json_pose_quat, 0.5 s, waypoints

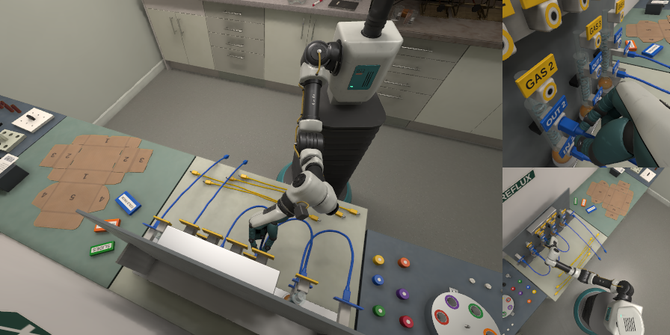R 687 -390 1025, 65 -10 -75, -15 -99 0, 0, tips 14 37 124, 16 57 125, 7 45 63, -10 42 56, -22 42 51. Base. Camera 860 -385 1679, -57 -5 -82, -3 100 -4
{"arm": {"position": [0.687, -0.390, 1.025], "rotation": [0.028, 0.934, -0.070, 0.350], "gripper": 0.000, "thumb": [0.014, 0.037, 0.124], "index": [0.016, 0.057, 0.125], "middle": [0.007, 0.045, 0.063], "ring": [-0.010, 0.042, 0.056], "little": [-0.022, 0.042, 0.051]}, "base": [0.000, 0.000, 0.000]}

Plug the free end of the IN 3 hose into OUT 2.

{"arm": {"position": [0.681, -0.388, 1.030], "rotation": [0.026, 0.932, -0.066, 0.356], "gripper": 0.009, "thumb": [0.015, 0.028, 0.125], "index": [0.015, 0.065, 0.125], "middle": [0.007, 0.045, 0.071], "ring": [-0.010, 0.041, 0.063], "little": [-0.021, 0.040, 0.057]}, "base": [0.001, 0.000, 0.002]}
